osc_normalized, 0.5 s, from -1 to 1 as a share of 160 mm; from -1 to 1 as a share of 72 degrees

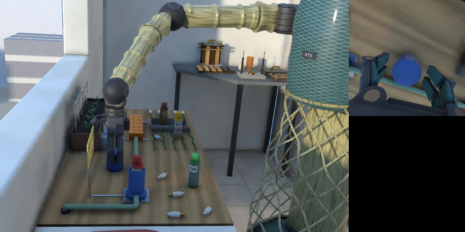R 921 -238 58, 0 1 -100, -47 -88 -1, 90. Camera 1538 829 633, -60 -73 -33, -79 62 6

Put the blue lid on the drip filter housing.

[-0.006, 0.003, -0.109, 0.000, 0.000, 0.000, -0.61]
